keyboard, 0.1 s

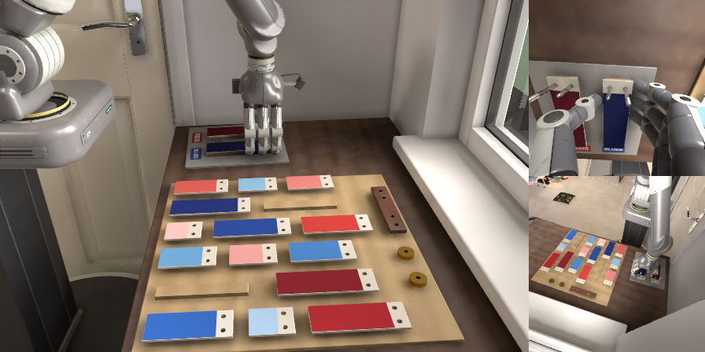R -19 513 1060, -2 100 0, 9 0 -100, 51, tips 0 -38 176, 30 36 177, 0 36 178, -30 36 178. Camera 548, -1 50 87, 100 2 0

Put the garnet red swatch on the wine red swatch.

> r12 s1
